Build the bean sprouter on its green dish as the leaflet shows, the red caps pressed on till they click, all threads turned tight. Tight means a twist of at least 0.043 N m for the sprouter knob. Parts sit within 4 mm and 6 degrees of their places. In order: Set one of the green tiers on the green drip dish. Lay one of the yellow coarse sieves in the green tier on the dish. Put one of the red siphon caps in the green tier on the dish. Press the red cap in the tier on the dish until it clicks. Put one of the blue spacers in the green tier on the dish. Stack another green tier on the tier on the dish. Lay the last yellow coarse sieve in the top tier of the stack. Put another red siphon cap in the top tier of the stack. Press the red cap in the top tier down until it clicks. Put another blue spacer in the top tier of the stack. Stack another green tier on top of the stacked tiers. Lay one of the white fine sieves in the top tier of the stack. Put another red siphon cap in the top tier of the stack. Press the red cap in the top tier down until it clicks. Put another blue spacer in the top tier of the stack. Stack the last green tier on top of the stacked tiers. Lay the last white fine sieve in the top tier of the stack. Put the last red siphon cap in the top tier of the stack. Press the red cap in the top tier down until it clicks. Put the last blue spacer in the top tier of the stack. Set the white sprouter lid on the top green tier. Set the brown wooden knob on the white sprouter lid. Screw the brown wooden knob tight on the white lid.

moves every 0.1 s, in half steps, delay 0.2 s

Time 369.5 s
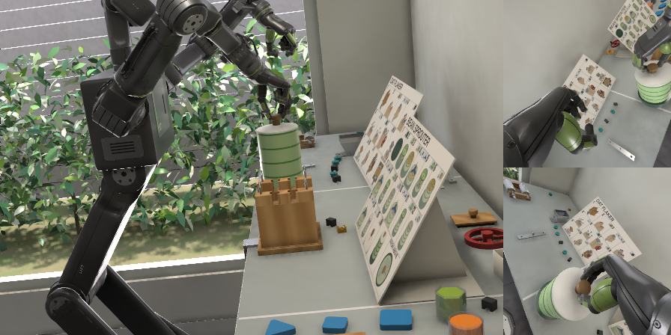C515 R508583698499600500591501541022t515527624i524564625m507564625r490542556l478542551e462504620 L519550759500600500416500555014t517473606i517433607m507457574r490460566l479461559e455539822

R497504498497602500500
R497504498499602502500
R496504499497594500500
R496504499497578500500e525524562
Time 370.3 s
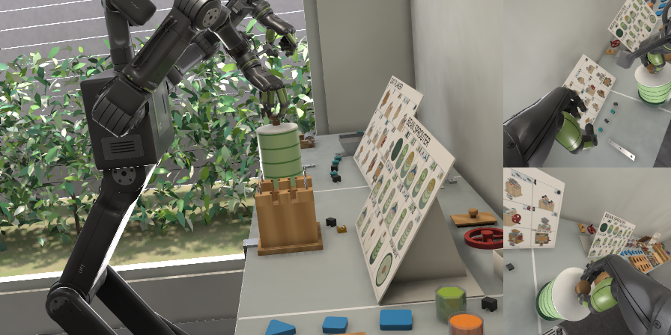C515 R508583699500600500569500427022t515527624i524564625m507564625r490542556l478542551e469504650 L519551760500600500416500555014t517473606i517433607m507457574r490460566l479461559e456539822

hold
R497502498t502519494i498491497m499490496e510510497
R497500498t500503500i500498500m500498500e514514495
Rt500498500i500502500m500502500
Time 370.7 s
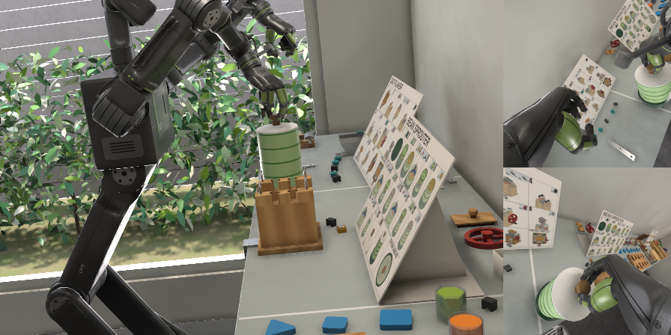C515 R508583699500600500566500425022t515527624i524564625m507564625r490542556l478542551e469504650 L519551759500600500416500555014t517473606i517433607m507457574r490460566l479461559e455539822

R497500498500496500500t500497500i500504500m500504500
R496500499500476500500t500494500i500508500m500509500r500499501l500499501e510510477
R497500498500452500500t500492500i500510500m500510500r500497503
R498498496500428500500t500495500i500506500m500506500r500499506l501498505
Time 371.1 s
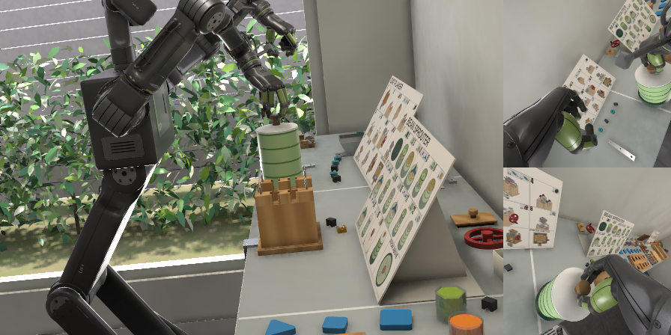C515 R508583699500600500569500428029t515524624i524568625m507568625r490542556l478542551e471506649 L519551759500600500416500555014t517473606i517433607m507457574r490460566l479461559e455539822

R498498496500408500500t500499500r500500505l501499504
R498498496500400500500r500500504l501498504e497520404
R498498499502400501500l500500504
R500496500502400501500r500500502e497544404
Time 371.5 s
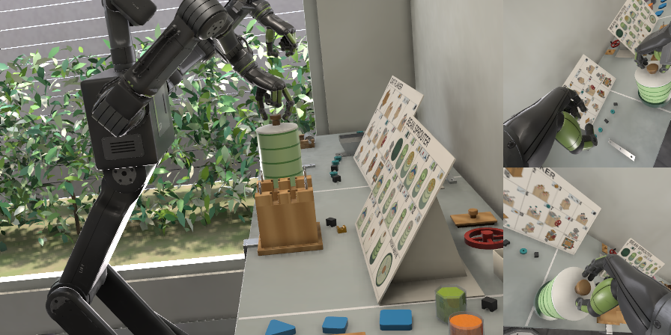C515 R508583698499600499598500478042t515518624i524575625m507575626r490540562l479540555e472508635 L519551759500600500416500555014t517473606i517433607m507457574r490460566l479461559e455538822

R498498499501400498500r500500502l500500502
R498498499501406498500r500500502
R498496499502414501500r500500502l501500501e505552448
R498496499502418501500
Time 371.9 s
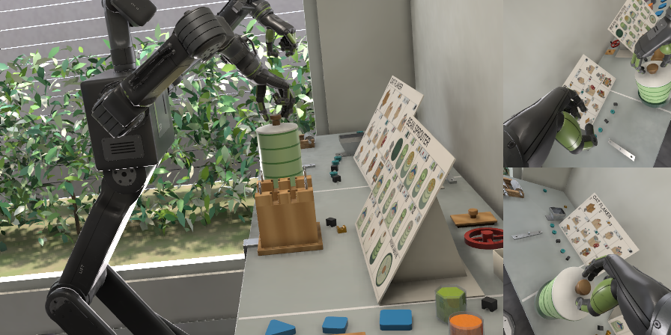C515 R508583699500600499586500552041t515519625i524575625m507575626r490540565l478539559e471517614 L519551759500600500416500555014t517473606i517433607m507457574r490460566l479461559e455539822

R498498499501420498500e527588472
R500498497501418498500e540618488
R499498494500412500500e541610509
R498498496500406500500
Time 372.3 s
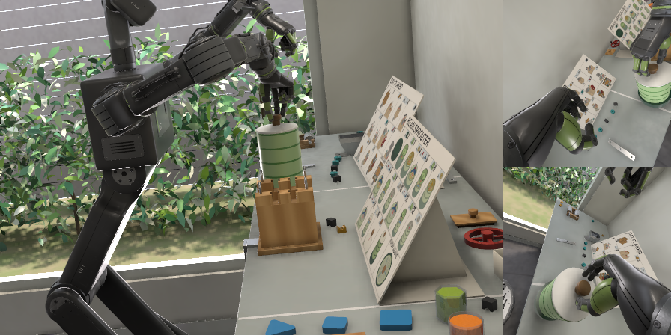C515 R508583699500600500547500588041t515519625i524575625m507575626r490540566l479539560e474532605 L519551759500600500416500555014t517473606i517433607m507457574r490460566l479461559e455539822

R497498498501400498500
R496498499501398498500
R497498500501398498500e534516580
R497500500501398498500e530492589
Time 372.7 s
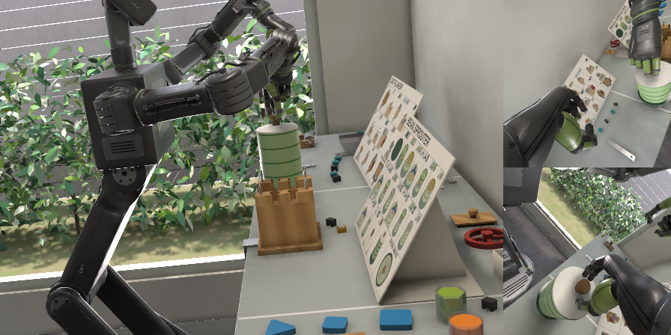C515 R509583698500600500470500595041t515519625i524575625m507575626r490540566l479539560e483550611 L519551759500600500416500555014t517473606i517433607m507457574r490460566l479461559e455539823

R498498499500398497500
R498498496498400499500e518482598
R497498498500416500500e507464579
R497498498498436499500e499462557
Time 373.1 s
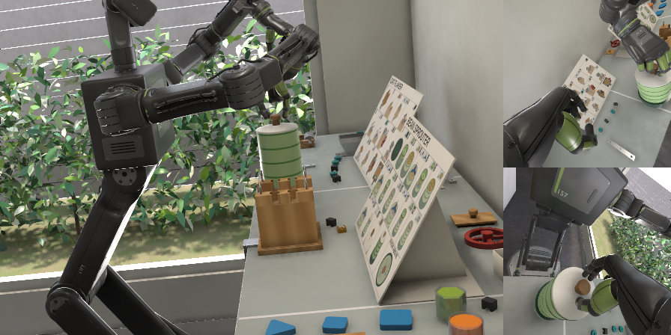C515 R509583699500600501417500555041t515519625i524575625m507575626r490540566l479539560e489551629 L519551760500600500416500555014t517473606i517433607m507457574r490460566l479461559e455539822

R498498496498464499500
hold
R498500496501498498500
hold
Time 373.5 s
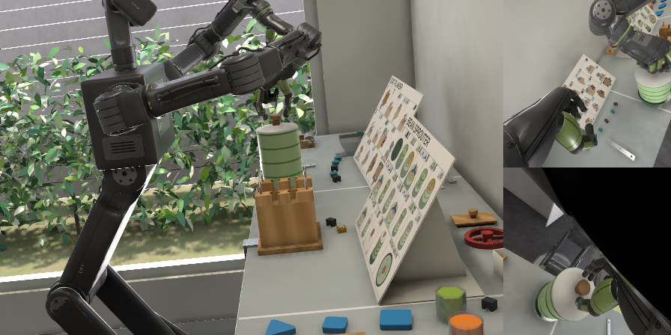C515 R508583699499600500400499510041t515519625i524575625m507575626r490540566l479539560e490545642 L519551760500600500416500555014t517473606i517433607m507457574r490460566l479461559e455539822

hold
Rt500505500i499495500m500495500
hold
Rt500505500i500495500m500494500
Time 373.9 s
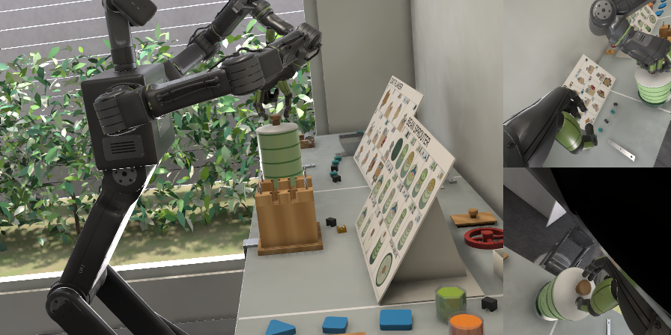C515 R508583698500600501400500509041t515519625i524575625m507575626r490540566l479539560e490545642 L519551759500600500416500555014t517473606i517433607m507457574r490460566l479461559e455539822

Rt500505500i500495500m500494500
Rt500504500i500495500m500494500
Rt500505500i500495500m500494500
Rt500500499i500495500m500499500
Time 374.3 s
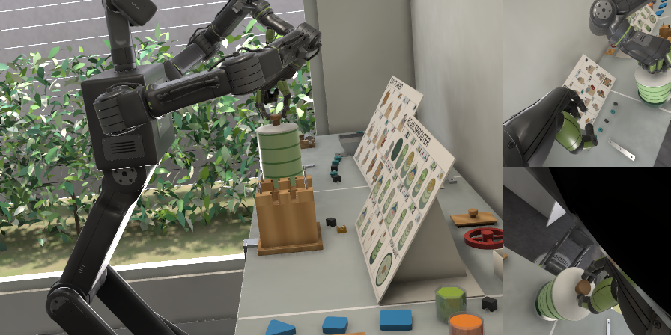C515 R508583699500600501400500509027t515525625i524568625m507567626r490540566l479539560e490545642 L519551759500600500416500555014t517473606i517433607m507457574r490460566l479461559e455539822

Rt501511497i499496499m499495498r500500499l500500499
Rt502523493i498491497m499489495r500500497l500500497
Rt503533488i498487495m499485493
R497498498500502500500i498486495r500500497l501500497
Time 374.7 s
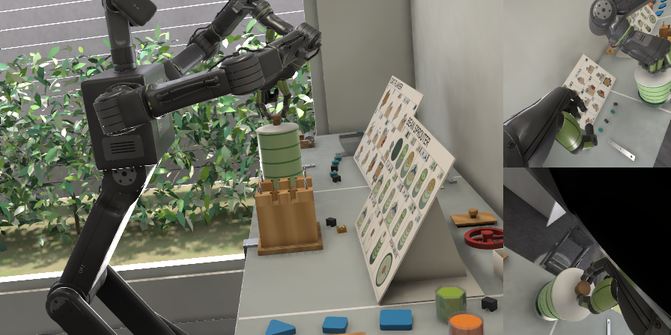C515 R508583699500600501400500509024t515526624i524565626m506565626r490540566l479539559e490545642 L519551759500600500416500555014t517473606i517433607m507457574r490460566l479461559e455539822

R497498498500522500500i498485495m500484493r500500497
R497500498500546500500l501501498e497498462
R497502498500570500500r500500497l500500498
R498502496498590499500
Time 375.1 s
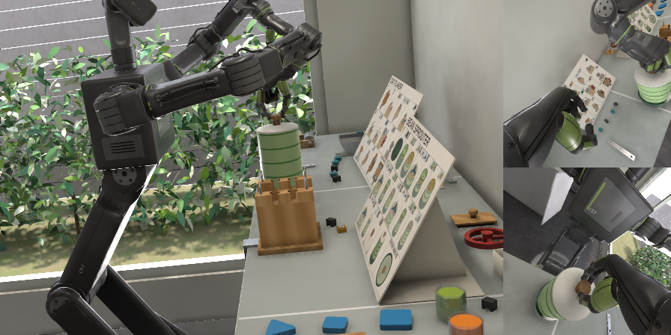C515 R509583699500600500402500521022t515528624i524565625m506565625r490540561l479539556e490545640 L519551760500600500416500555014t517473606i517433607m507457574r490460566l479461559e455539822

R498502496500600500500r500501497l500500498e477494409
R500502497500602500500
R498502499500604500500e463476418
R498502499500602500500r500501498l500501498
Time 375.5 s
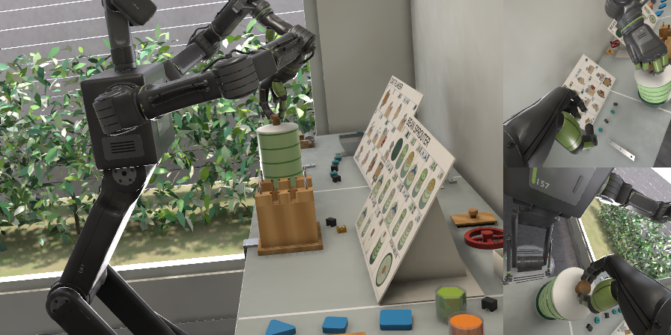C515 R509583699501600500437501578022t515528624i524565625m507565625r490540558l479540553e487544623 L519550759500600500416500555014t517473606i517433607m507457574r490460566l479461559e455539822

R498502499500598500500e456450446
R498502499500592500500
R497504498500582500500i498486495r499502499l500501499e461432485
R498504496500568500500
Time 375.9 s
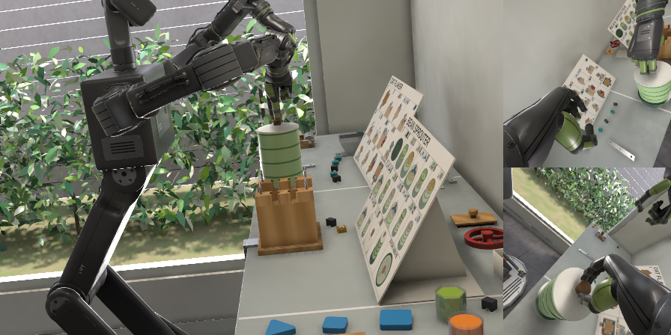C515 R509583699500600499498501600022t514528624i524564625m507565625r490541557l478541551e478536608 L519551759500600500416500555014t517473606i517433607m507457574r490460566l479461559e455539822

R498502496500544500500
hold
Rt507531488
hold
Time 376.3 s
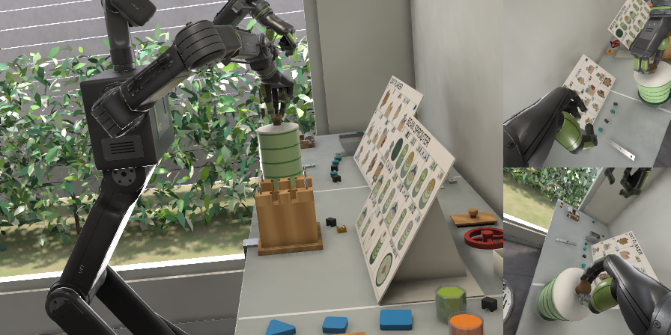C515 R509583699500600500547500588022t513528624i524564625m507566625r490543556l478542551e471524607 L519550760500600500416500555014t517473606i517433607m507457574r490460566l479461559e455539822

R497504498498500499500
R497504498
hold
R498504499500510500500
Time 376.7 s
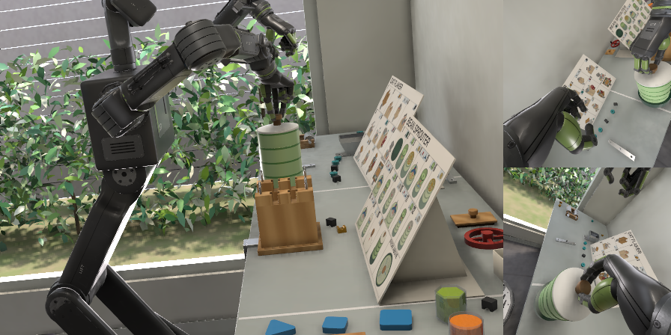C515 R509583699500600500547500588022t514528624i524564625m507565625r490543556l478542551e471523607 L519551759500600500416500555014t517473606i517433607m507457574r490460566l479461559e455539822

R498504499500526500500e489466517
R497504498497546500500
R498506496497562500500
R498506496498568499500
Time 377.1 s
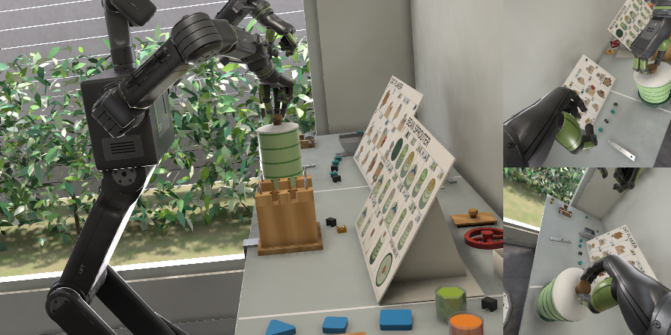C515 R509583699500600501559500581022t514528624i524564625m507565625r490543556l478542551e469519608 L519550759500600500416500555014t517473606i517433607m507457574r490460566l479461559e455539822

R498506496498572499500
R500506497499572502500
R500506497499572502500t508531488e492462575
R498506496497574500500e503478571
